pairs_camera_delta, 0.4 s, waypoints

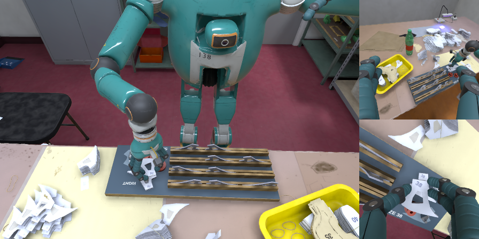R -87 153 679, 0 76 65, -85 34 -40, 26, tips 0 -22 145, 12 22 147, -12 21 147. L 343 -198 468, -44 89 -12, -88 -40 28, 126, tips 0 75 145, 12 -74 147, -12 -74 147. Base. Camera 716, -1 -67 -74

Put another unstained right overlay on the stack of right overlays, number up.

R: position x=-17 y=+30 z=+22 rotation rx=+10.8 ry=+0.4 rz=-0.2 grip=-2 thumb thumb_x=+0 thumb_y=+2 thumb_z=+0 index index_x=+0 index_y=+0 index_z=+0 middle middle_x=+0 middle_y=-1 middle_z=+0
